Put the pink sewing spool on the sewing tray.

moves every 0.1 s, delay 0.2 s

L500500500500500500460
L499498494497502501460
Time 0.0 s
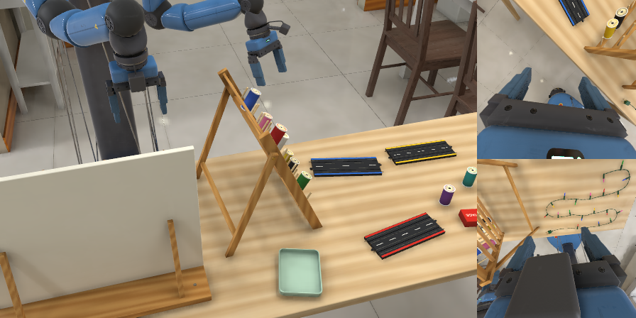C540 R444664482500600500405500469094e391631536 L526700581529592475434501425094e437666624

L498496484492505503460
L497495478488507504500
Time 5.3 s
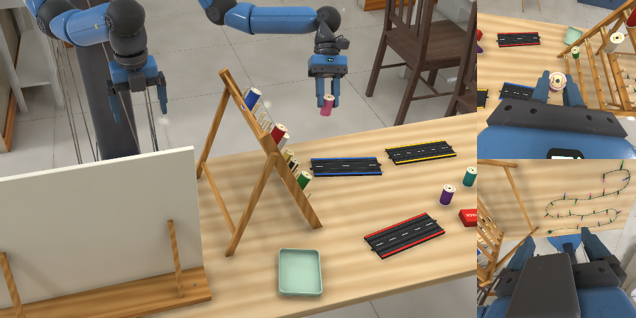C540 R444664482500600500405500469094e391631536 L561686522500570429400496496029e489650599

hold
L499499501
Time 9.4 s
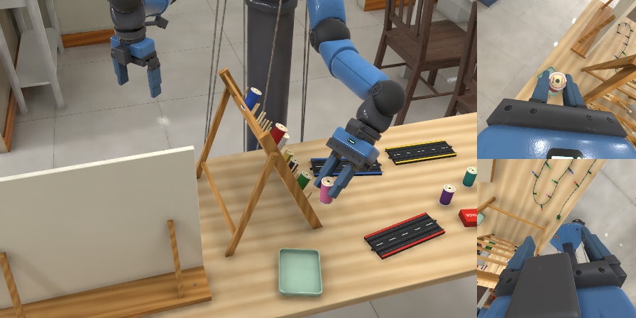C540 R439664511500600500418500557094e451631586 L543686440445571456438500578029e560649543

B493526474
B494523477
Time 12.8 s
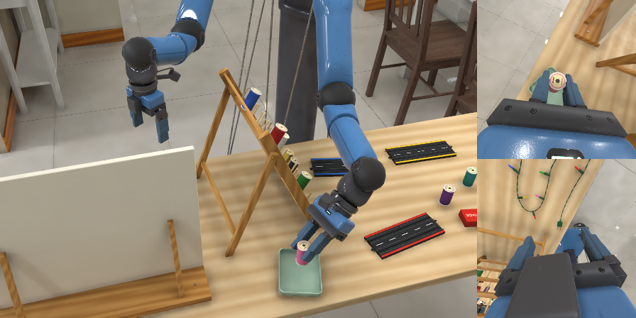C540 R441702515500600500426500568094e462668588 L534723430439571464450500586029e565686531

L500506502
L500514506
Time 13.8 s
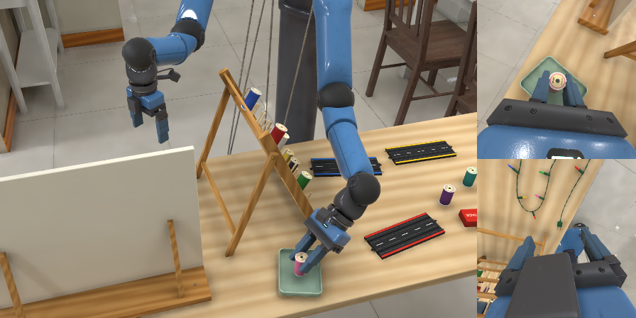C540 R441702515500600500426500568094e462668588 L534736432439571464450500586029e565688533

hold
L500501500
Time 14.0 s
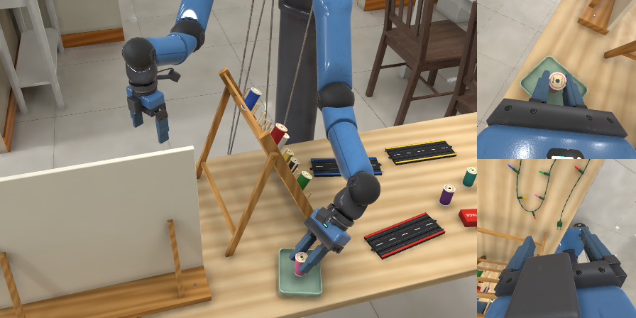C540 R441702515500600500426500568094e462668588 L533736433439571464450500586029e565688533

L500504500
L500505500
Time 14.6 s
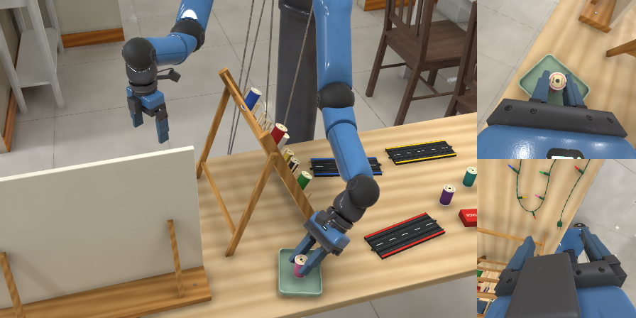C540 R441702515500600500426500568094e462668588 L533739432439570464450500586029e565687533

L500500500500500500500
hold
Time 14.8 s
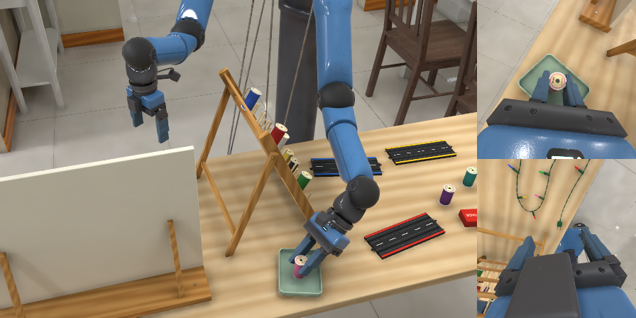C540 R441702516500600500426500568094e462668588 L533739432438570464450500586029e565687532

hold
hold
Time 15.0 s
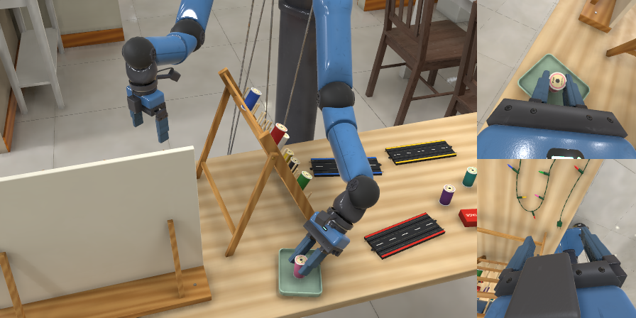C540 R441702515500600500426500568094e462668588 L533739432438570464450500586029e565687533

hold
hold
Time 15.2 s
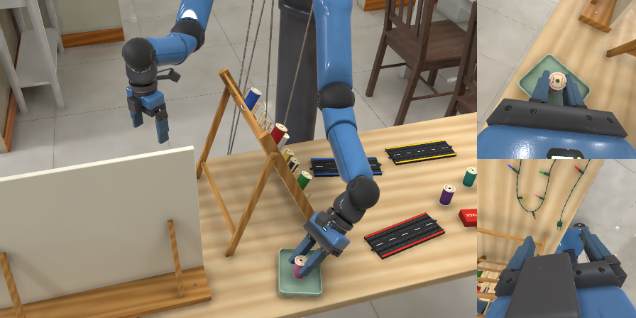C540 R441702515500600500426500568094e462668588 L533739432438570464450500586029e565687533

L500500500500500499527
hold
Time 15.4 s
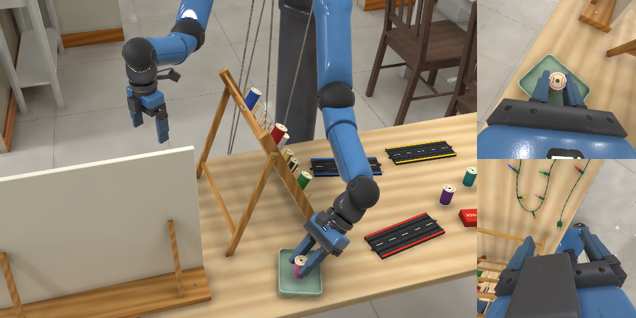C540 R441702515500600500426500568094e462668588 L533739432438570464450500586029e565687533

hold
L500500501
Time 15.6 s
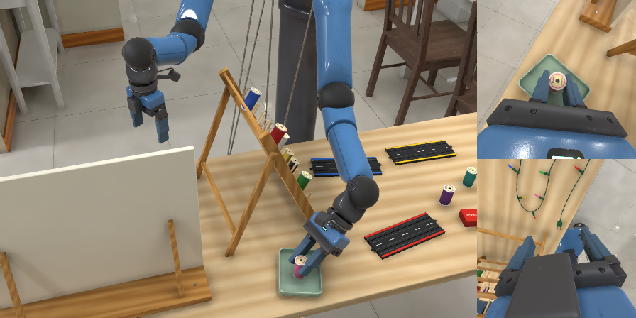C540 R441702515500600500426500568094e462668588 L533739432439571464450500586034e565687533

hold
hold
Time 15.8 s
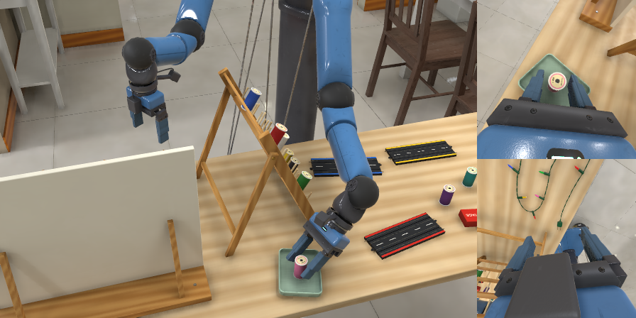C540 R441702515500600500426500568094e462668588 L533739432439571464450500586056e565687533

hold
L504494502
L510486505
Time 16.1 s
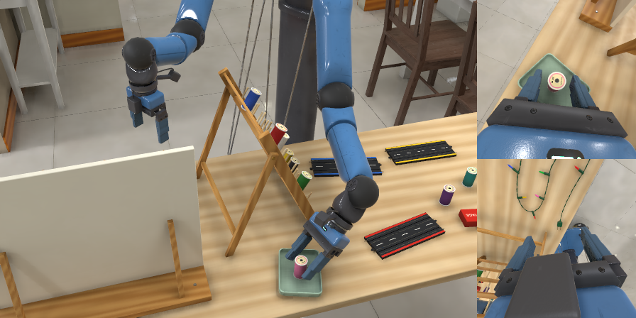C540 R441702515500600500426500568094e462668588 L533739433439571464450500586056e565688533

L515474509
L519463511
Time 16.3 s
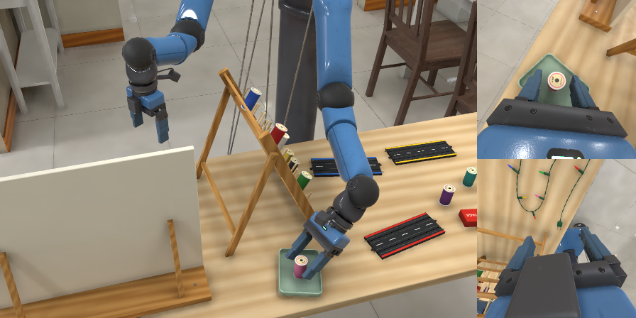C540 R441702515500600500426500568094e462668588 L535737433439571464450500586056e566688534

L518460511501500500500
L516462509
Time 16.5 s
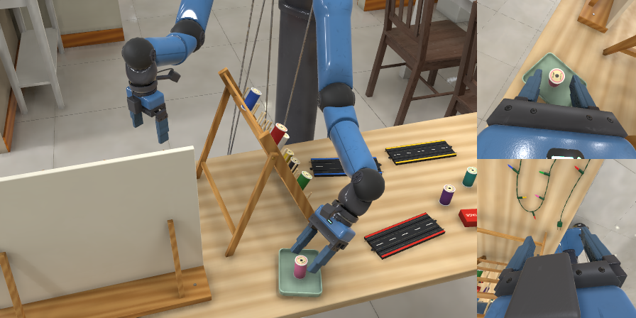C540 R441702515500600500426500568094e462668588 L538731435439571464450501586056e567690537

L512468507
L509475505
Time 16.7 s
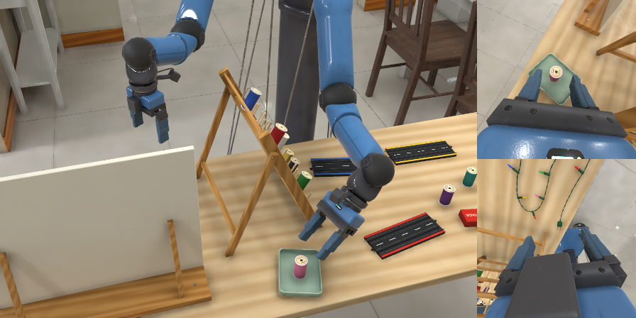C540 R441702515500600500426500568094e462668588 L542722438439571464449500586056e568690537

L505484503
L502493502
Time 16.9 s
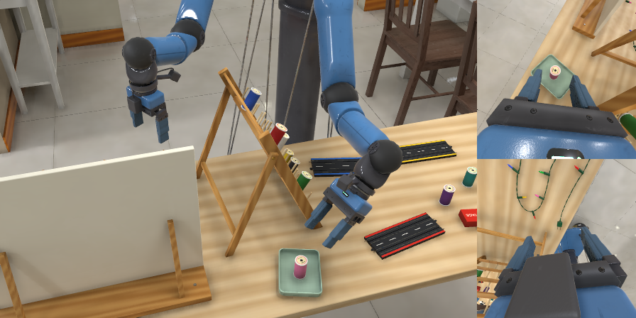C540 R441702515500600500426500568094e462668588 L545715439439571464449500586056e569690537

hold
hold
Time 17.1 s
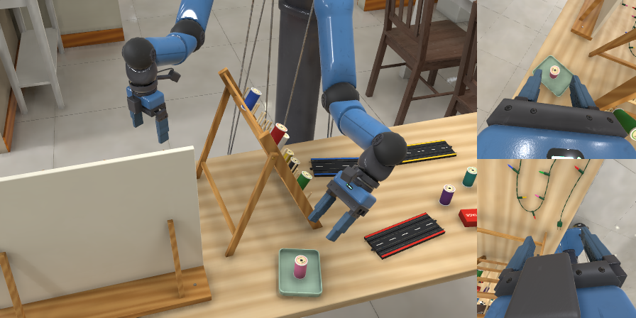C540 R441702515500600500426500568094e462668588 L546713440439571465449500586056e569690537

hold
hold
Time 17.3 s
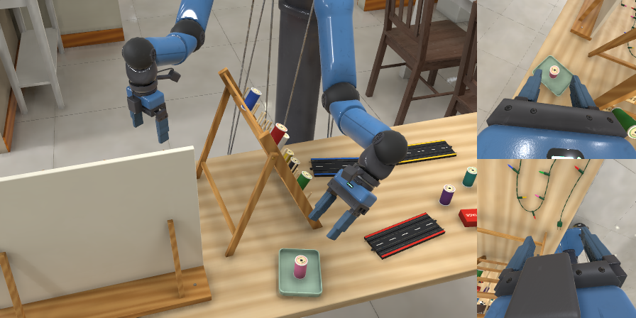C540 R441702515500600500426500568094e462668588 L546713440439571465449500586056e569690537

hold
hold
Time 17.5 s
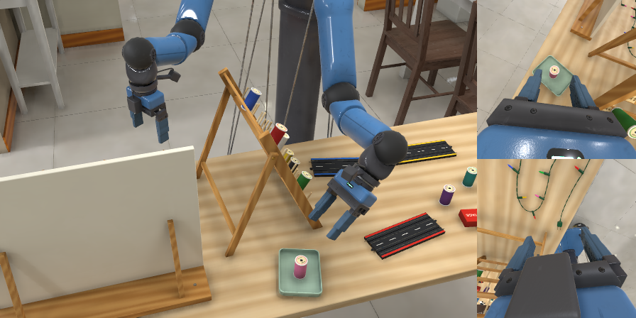C540 R441702515500600500426500568094e462668588 L546713440439571465450500586056e569690537

hold
hold
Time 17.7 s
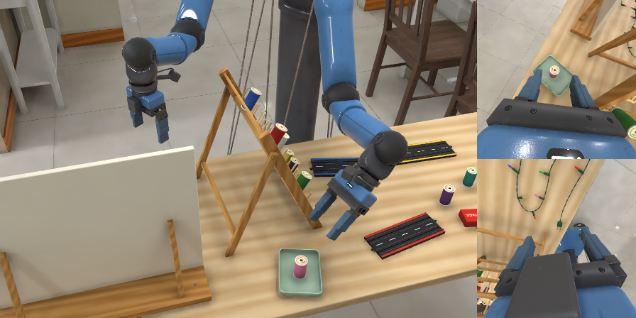C540 R441702515500600500426500568094e462668588 L546713440439571465450500586056e569690537

hold
hold
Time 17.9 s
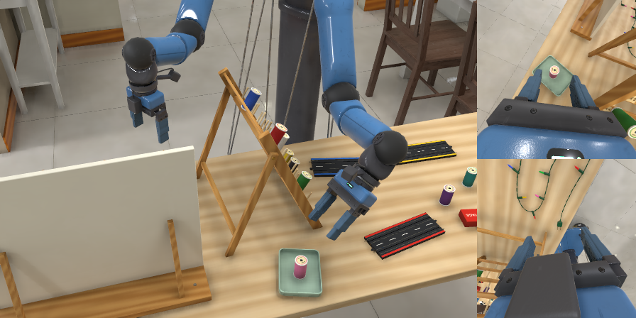C540 R441702515500600500426500568094e462668588 L546713440439571465450500586056e569690537

done
